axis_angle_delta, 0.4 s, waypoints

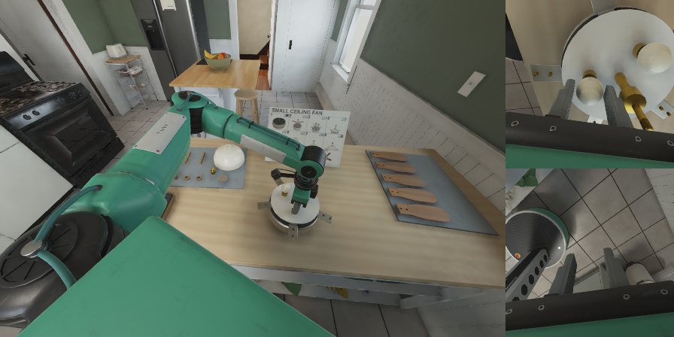R 241 -564 301, 1 0 -100, -2 -100 0, 38. L 494 69 157, 0 0 -100, 99 15 0, 41. Base. Head 30 45. Camera 124 37 679, 61 35 -71, 50 -87 0

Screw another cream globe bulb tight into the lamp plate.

right position: 0.0 0.1 0.0; rotation: -1.00 -0.02 -0.01 0.1
left position: 0.0 0.1 0.0; rotation: 0.00 0.00 1.00 54.5
base: 0.0 0.0 0.0
